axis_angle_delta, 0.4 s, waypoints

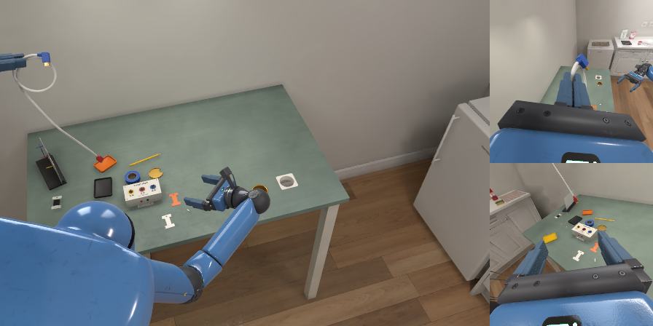R 560 -344 270, 47 82 -31, 87 -50 0, 94. L 722 123 658, 49 -85 -21, -86 -44 -26, 6. Base. Camera -368 -456 1402, 68 -3 -74, -4 -100 0

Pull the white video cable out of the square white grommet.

right position: -0.1 -0.1 0.0; rotation: 0.80 -0.59 0.10 0.1
left position: -0.1 -0.1 0.1; rotation: -0.31 -0.95 0.07 0.1; gripper: 0.0
base: 0.0 0.0 0.0
